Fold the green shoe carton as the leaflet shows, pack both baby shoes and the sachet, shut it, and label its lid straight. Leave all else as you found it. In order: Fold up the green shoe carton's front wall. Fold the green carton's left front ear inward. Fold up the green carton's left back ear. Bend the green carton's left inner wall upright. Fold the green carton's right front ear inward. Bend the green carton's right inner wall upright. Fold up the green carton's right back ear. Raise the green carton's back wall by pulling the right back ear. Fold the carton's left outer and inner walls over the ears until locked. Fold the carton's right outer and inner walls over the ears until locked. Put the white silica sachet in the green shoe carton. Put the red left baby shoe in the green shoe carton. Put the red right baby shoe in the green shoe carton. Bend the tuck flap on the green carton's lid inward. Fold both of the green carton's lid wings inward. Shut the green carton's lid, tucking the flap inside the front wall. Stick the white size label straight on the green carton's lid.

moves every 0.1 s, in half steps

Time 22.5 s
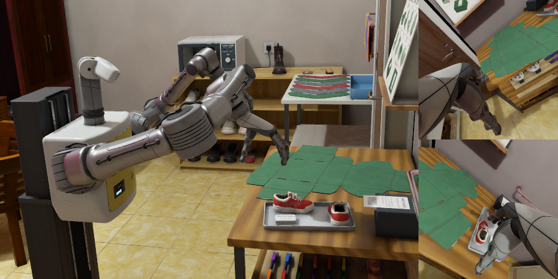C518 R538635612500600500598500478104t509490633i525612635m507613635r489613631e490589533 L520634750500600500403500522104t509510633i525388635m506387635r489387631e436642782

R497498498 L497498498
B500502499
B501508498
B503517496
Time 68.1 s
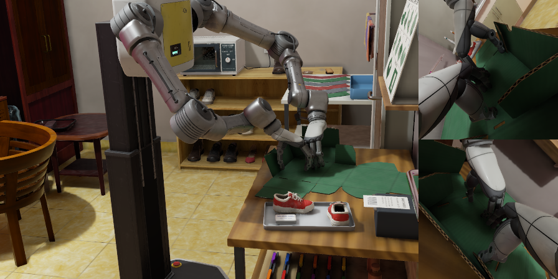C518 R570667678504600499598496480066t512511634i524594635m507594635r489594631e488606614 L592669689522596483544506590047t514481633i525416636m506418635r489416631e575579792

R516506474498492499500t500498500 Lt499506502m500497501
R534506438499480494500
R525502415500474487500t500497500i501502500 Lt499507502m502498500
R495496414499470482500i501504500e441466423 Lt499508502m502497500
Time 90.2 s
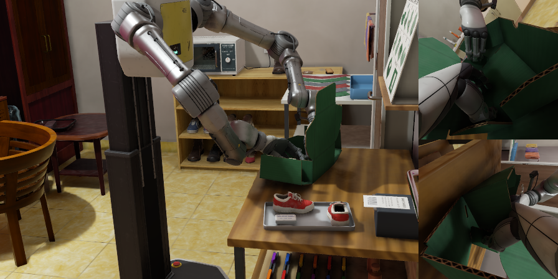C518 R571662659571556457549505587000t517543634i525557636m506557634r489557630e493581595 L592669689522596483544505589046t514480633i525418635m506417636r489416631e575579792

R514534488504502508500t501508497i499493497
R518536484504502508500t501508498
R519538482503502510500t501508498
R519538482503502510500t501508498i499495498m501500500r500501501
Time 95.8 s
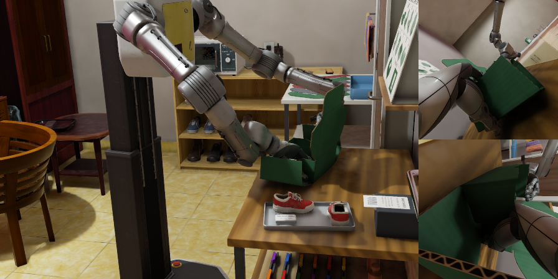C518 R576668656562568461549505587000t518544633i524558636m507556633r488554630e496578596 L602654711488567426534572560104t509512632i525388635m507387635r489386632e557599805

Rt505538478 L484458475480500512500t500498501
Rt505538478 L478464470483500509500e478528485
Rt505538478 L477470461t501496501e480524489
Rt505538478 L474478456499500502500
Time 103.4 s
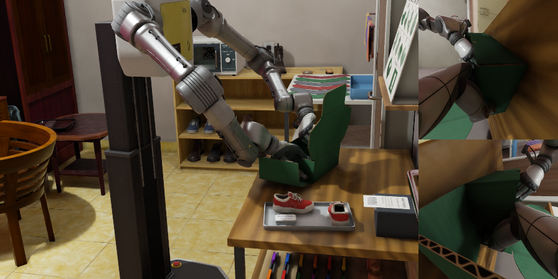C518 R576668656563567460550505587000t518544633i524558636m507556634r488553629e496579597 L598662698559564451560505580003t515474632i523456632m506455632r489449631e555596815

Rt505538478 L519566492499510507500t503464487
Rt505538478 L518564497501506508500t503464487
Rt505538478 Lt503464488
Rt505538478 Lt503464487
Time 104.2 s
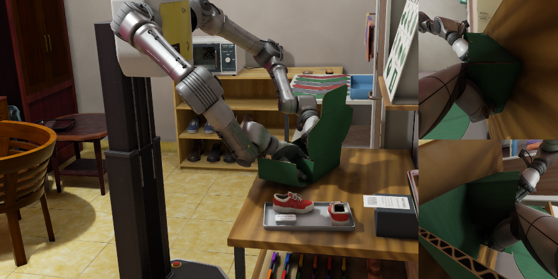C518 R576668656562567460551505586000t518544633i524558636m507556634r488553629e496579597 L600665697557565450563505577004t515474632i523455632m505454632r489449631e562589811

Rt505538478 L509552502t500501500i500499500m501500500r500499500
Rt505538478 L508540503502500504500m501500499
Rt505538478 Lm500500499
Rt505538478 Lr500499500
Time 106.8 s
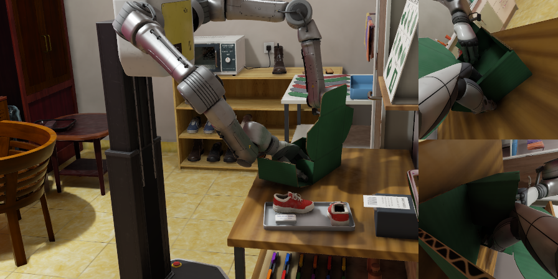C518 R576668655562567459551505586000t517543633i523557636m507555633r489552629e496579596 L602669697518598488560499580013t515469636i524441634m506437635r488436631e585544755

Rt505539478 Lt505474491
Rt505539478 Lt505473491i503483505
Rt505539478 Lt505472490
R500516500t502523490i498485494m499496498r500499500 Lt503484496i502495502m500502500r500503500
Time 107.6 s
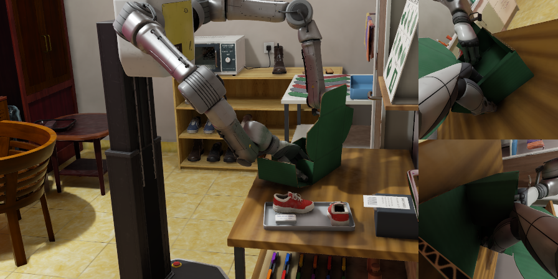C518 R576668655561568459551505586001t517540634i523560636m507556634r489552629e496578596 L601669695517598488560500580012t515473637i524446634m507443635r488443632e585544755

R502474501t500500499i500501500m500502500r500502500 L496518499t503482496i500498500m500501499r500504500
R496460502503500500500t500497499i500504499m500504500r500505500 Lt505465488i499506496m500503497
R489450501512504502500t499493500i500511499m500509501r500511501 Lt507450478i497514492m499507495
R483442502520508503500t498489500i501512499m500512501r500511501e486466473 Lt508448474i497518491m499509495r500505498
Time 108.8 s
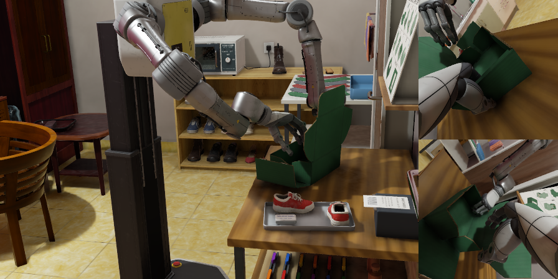C518 R567641654552584484560478577070t512508634i525594636m506594635r488594631e481565581 L601670695517598488561500580003t516465635i523447633m506445633r489445632e585544755

R487486477524496502500t498489499i500511499m500511500r500511500 Lt507452475r500507497
R487488477524496502500t498489500i500510500m500511500r500511500 Lt507452475
R489488478526496503500t498489500i500508501m500510500r500511500 Lt507452475
R487488477526496503500t499491499i500509500m500510500r500509500 Lt507452475
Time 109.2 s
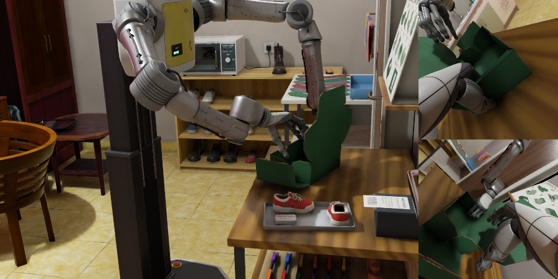C518 R564638650550586502558465574098t509493634i525607636m506608635r488609632e467570578 L601670695517598488560499580003t516465635i523447633m506445633r488445632e585544755

R487488477524496502500r500506500 Lt507452475
R486494476524496499500 Lt507452475
R485504478525498497500i500501500 Lt507452475
R482520475523498493500 Lt507452475
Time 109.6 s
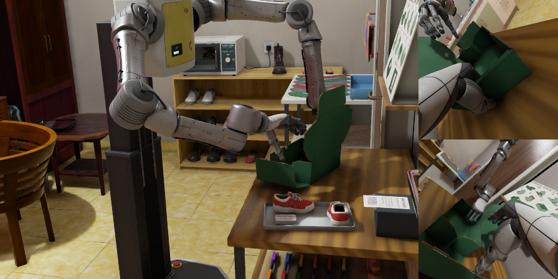C518 R561637646550584518556452568104t509490633i525612635m506613635r488613632e451582580 L601670695517598488561499580003t516465635i523447633m506445633r488445632e585544755

R480536474522500489500 Lt507452475
R480552477520500485500 Lt507452475
R485564483517502485500 Lt507452475
R494574495512502489500e476586578 Lt507452475
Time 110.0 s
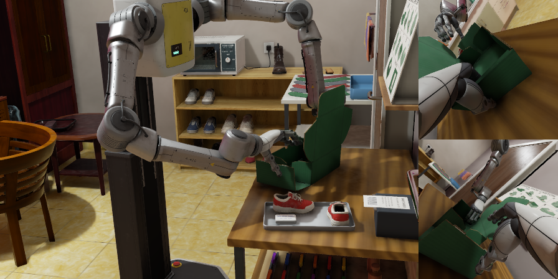C518 R558648641558576529550438561104t509489633i525611635m506613635r488613632e437602593 L601670695517598488560499580003t516465635i523447633m506445633r488445632e585545755

R502576507508502493500e499570568 Lt507452475
R509566515504500495500e513552554 Lt507452475
R513548518501500498500 Lt507452475
R513530518 Lt507452475
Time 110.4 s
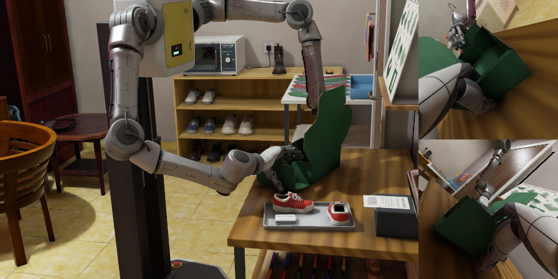C518 R560660644560574532549435559104t509489633i525611635m506613635r488613632e438614605 L601670695517598488561499580003t516465635i523447633m506445633r488445632e585544755

Lt507452475
R502502504 Lt507452475
Lt507452475
Lt507452475
R499502504500502500500 Lt507452475
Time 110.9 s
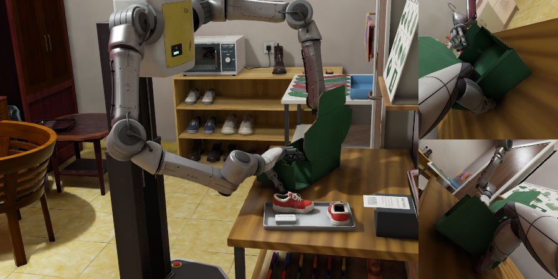C518 R560661644560574531549436559104t509490633i525611635m506613635r488613632e439615606 L601670695517598488560499580003t516465635i523447633m506445633r488445632e585545755

R500504510500504500500 Lt507452475
R502502514503504500500 Lt507452475
R504500514504504498500 Lt507452475
R507490513507502495500 Lt507452475
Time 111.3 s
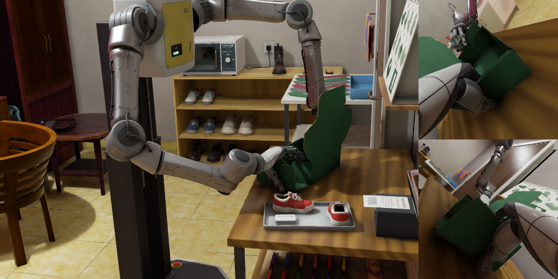C518 R561661646561574530550436558104t509489633i525611635m506613635r488613632e438616607 L601670695517598488560499580003t516465635i523447633m506445633r488445632e585545755

R509472515513500490500 Lt507452475
R512456517517500485500t500503501 Lt507452475
R513452518518500484500 Lt507452475
R517454524518500484500t501508503 Lt507452475
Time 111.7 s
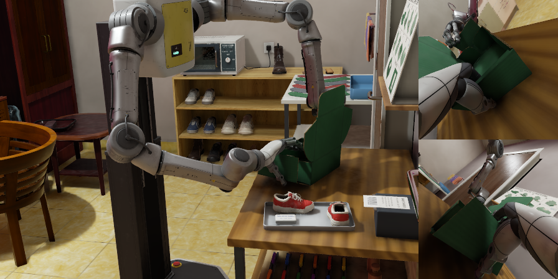C518 R562655648566567535546428552104t508484631i525611635m506613635r488613632e437618611 L601670695517598488560499580003t516465635i523447633m506446633r488445632e585545755

R520458529517500485500t501510503 Lt507452475
R525462533514500488500t501508502 Lt507452475
R530470536t501507502 Lt507452475
R536478541499500502500 Lt507452475
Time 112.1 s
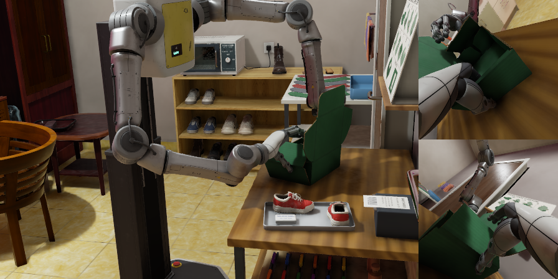C518 R567645655571557542539419544104t509491633i525611635m506613635r488613632e440622616 L601670695517598488560499580003t516465635i523447633m506445633r488445632e585545755

R536488544487500510500 Lt507452475
R530494536486500512500t500502501 Lt507452475
R515496520492500507500 Lt507452475
Rt500502501 Lt507452475
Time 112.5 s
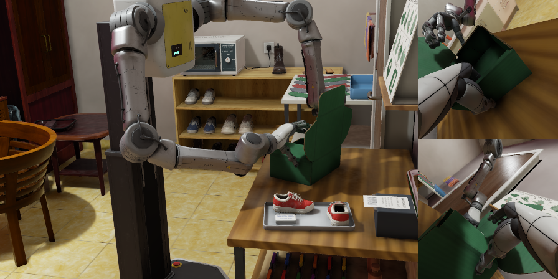C518 R573644661567564537544425550104t509490633i525611635m506613635r488613632e447619612 L601670695517598488560499580003t516465635i523447633m506445633r488445632e585544755

R500498503 Lt507452475
Lt507452475
Ri501504498m500487500r500491501 Lt507452475
Ri502492502m500481501r500481503 Lt507452475
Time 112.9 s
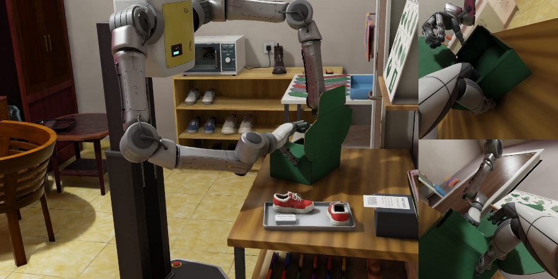C518 R573644661567565537544426550104t509489633i525611635m506609636r488611632e447619612 L601670695517598488560499580003t516465635i523447633m506446633r488445632e585544755

Ri503481504m501484501r500481502 Lt507452475
Ri505480503m502491503r499482501 Lt507452475
Ri502480501m501491503r500484500 Lt507452475
Ri499481500m500490502r500485500 Lt507452475
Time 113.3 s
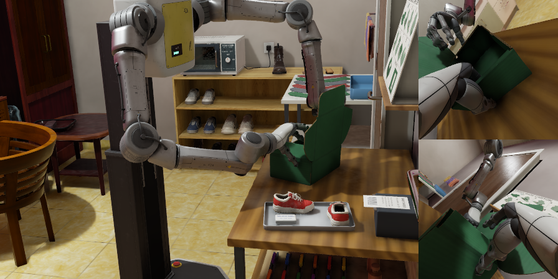C518 R573644661567565537544426550079t509489633i529579640m508589639r488583634e447619612 L601670695517598488560499580003t516465635i523447633m506446633r488445632e585544755

Ri498487499m500487500r500486499 Lt507452475
Ri499493499m500486499r500486499 Lt507452475
Ri499494499m499487499r501487498 Lt507452475
Ri499493498m499487498r501488498 Lt507452475
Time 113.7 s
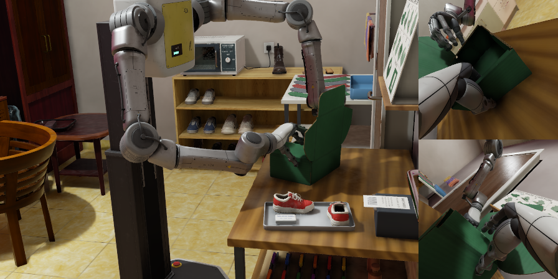C518 R573644661567565537544426550066t509489633i527568639m508574638r488567633e447619612 L601670695517598488560499580003t516465635i523447633m506446633r488445632e585544755

Ri499494498m499487497 Lt507452475
Ri499495498m500488497r500496499 Lt507452475
Ri499496498 Lt507452475
R503502505495500503500 Lt507452475
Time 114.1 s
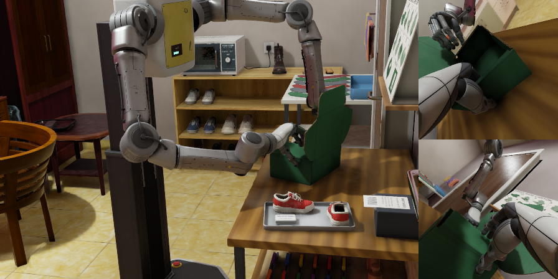C518 R573644662567565537545426550054t509489633i525560636m507559635r489560631e447619612 L601670695517598488560499580003t516465635i523447633m506446633r488445632e585544755

R507508511486498512500 Lt507452475
R510512513479498519500 Lt507452475
R510514516474498523500 Lt507452475
R512516517474498523500 Lt507452475
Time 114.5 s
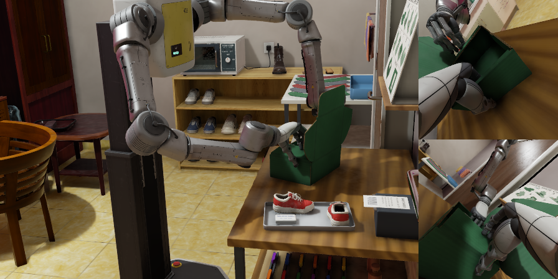C518 R574647663556579525553442562053t509489633i525559635m507558635r489560631e456608601 L601670695517598488560499580003t516465635i523447633m506446633r488445632e585545755

R510518516475498521500 Lt507452475
R509520515474500520500 Lt507452475
R509522515472502519500 Lt507452475
R507524513472502519500 Lt507452475
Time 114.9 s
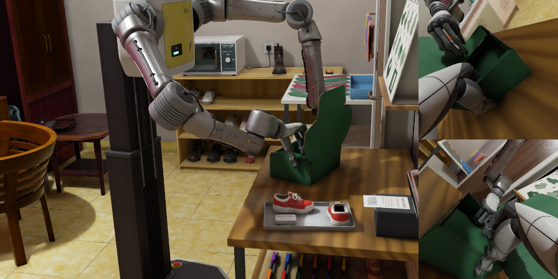C518 R576651665546588510560461570054t508488632i525559635m507558635r489560631e476587590 L601670695517598488560499580003t516465635i523447633m506446633r488445632e585544755

R507524513473500522500i500499501 Lt507452475
R507520511476500517500e603410515 Lt507452475
R505514507i499498500 Lt507452475
R502508504498500503500 Lt507452475
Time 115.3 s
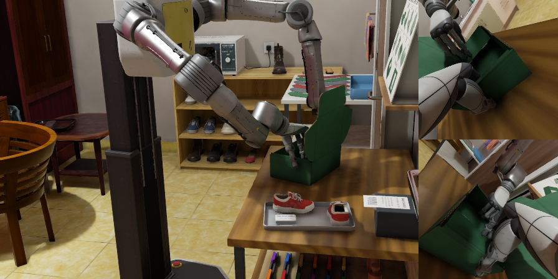C518 R576655665537593495564479574056t508486632i525558636m507558635r489560631e495570591 L601670695517598488561499580003t516465635i523447633m506446633r488445632e585544755

Ri499500499 Lt507452475
Ri501504500 Lt507452475
R502504504500500500500t501506502i501499500m500498501r500497500 Lt507452475
R502504501t501512503i500496499m499499500r500494500 Lt507452475
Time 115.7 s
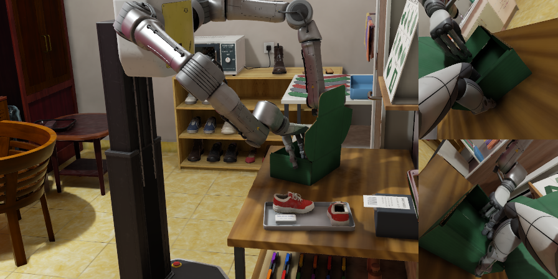C518 R576655665536593494564480574055t508487632i525559636m507558636r489558631e496568591 L601670695517598488560499580003t516465635i523447633m506446633r488445632e585544755

R502506501499498502500t501530505i498486494m499495497r500494500 Lt507452475
R501506498t502548503i496479489m499491494 Lt507452475
R500504500499496502500t502552500i496481490m499490495 Lt507452475
R502504504499496502500t501548497i498491495 Lt507451474
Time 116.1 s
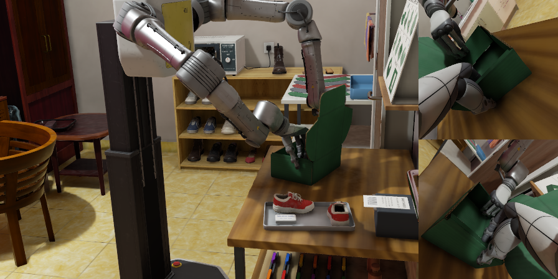C518 R575655663535594492563483575023t511505636i521540627m505548630r489553631e496566590 L602670695518598488560499580003t516466635i523447632m506446633r488446631e585544755

R505502507499496502500t501543496i499495497m500497499 Lt507451474
R505502509499496502500t501540496r500499500 Lt507451474r501505498
R505502509500496503500t501538495i499495497 Lt507451474
R505500509500496503500t501537495 Lt507451474
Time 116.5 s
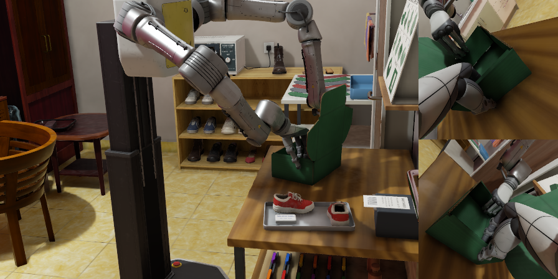C518 R575656662532594491563486577016t512511637i521540627m506546629r489552631e498564591 L602670696518598488560499580003t516466635i523448632m506447633r489447631e585544755

R504502508499498502500t501536495 Lt507451474r500504498
R502506507497498500500t506552482i497489496m500493499r500499500 Lt507451474
R502508504497498500500t506551481 Lt507451474
R502512501497498500500t506549482i497489494 Lt507451474
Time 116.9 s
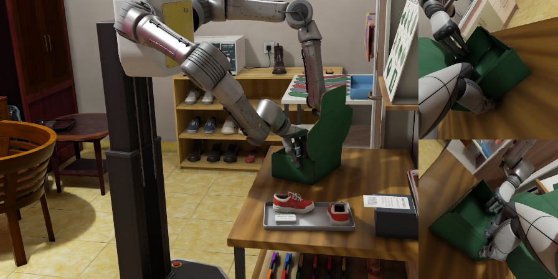C518 R574656661532594488563489577008t513517635i522540630m505541629r489551631e500562591 L602670696518598488560499580003t516466635i523448632m506447633r489446631e585544756

R502514501497498500500t505547483i496488492 Lt507451474
R500516500497498500500t505544485m500497499 Lt507451474
R500518497499498502500t504542486i496487492m500496498 Lt507451474
R498520496498500503500t504542485i496488492m500497498 Lt507451474
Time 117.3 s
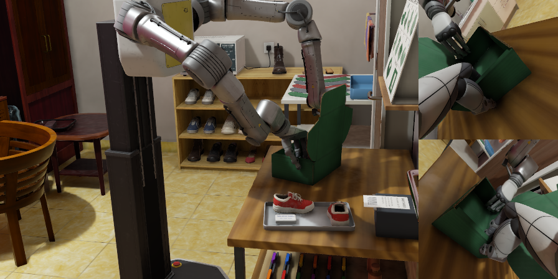C518 R574658659531594485562492578003t514522633i522541630m505542630r489551631e501561591 L602670696518598488560499580003t516466635i523448632m506446633r489446631e585545755

R499524494496500502500t504541486 Lt507451474
R498526493t504539486 Lt507451474
R496530492495500496500t504539486 Lt507451474
R495534491490498487500t504538486i496487492 Lt507451474
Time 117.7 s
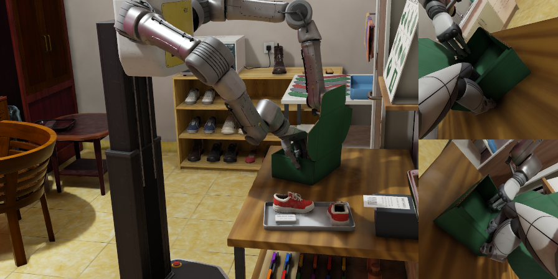C518 R574658659533592479562496578003t514523633i522542631m505543630r489551631e503559593 L602670696518598488560499580003t516466635i523447633m506446633r489446631e585545755

R492538494485498478500t504538486e479556504 Lt507451475
R491542493483498473500t504538487 Lt507451475
R491544493483498473500t503537487 Lt507451475
R491546493483498473500t503537487 Lt507451475
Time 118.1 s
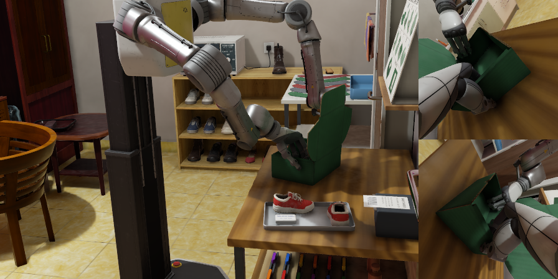C518 R573659658547582469560496580003t514525632i522543631m505544631r489551631e501565593 L602670696518598488560499580003t516466635i523447633m506446633r489446631e585545755

R490550490483498473500t503537487 Lt507451475
R490550487483498473500t503537487e474570513 Lt507451475
R492544491489498478500t503537487e480556512 Lt507452475
R494532495496500489500t503536487 Lt507452475
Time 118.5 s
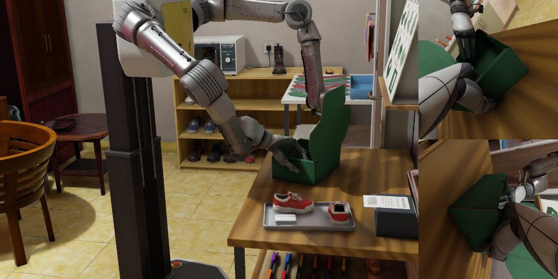C518 R573662657561568459558496581003t515525632i523544632m505545632r489551631e498574595 L601670695517598488560500580003t516465635i523446633m506446633r489446631e585545755

R495526496500500497500t503536487 Lt507452475
Rt503536487 Lt507452475
R497520498t503536487 Lt507452475
Rt503536487 Lt507453475
Rt503536487 Lt507453475
